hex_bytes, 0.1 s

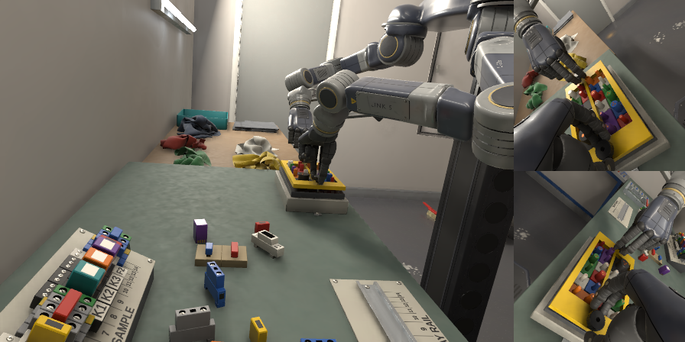R 157 239 1034, 1 100 0, 7 0 -100, 28, tips 14 25 124, 24 68 125, 6 68 125, -10 42 60, -22 40 54. L 169 239 832, 0 100 0, 7 0 -100, 20, tips 16 -27 124, 25 -63 126, 7 -62 125, -10 -43 56, -22 -42 51. Base. Camera 1179, 2 28 96, 100 -8 0

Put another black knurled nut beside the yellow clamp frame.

800800800800800800B078008008008008008008008008008008008008008008008037FE804800800800BBB7FF8128028047ED8018027EC801800800800800800800800800800
